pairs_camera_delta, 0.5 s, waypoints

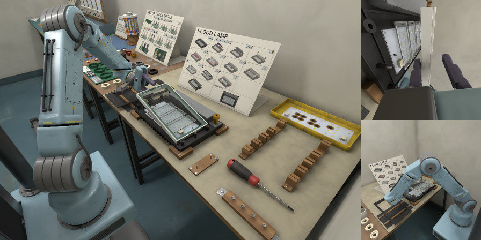R -123 -113 813, 71 59 -38, 26 -73 -64, 40. Base. Camera 499, -3 -79 -61

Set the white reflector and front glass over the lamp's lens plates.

position x=-2 y=+2 z=+3 rotation rx=-14.4 ry=-21.2 rz=-2.4 | base forward=+0 left=+0 turn_left=+0.0
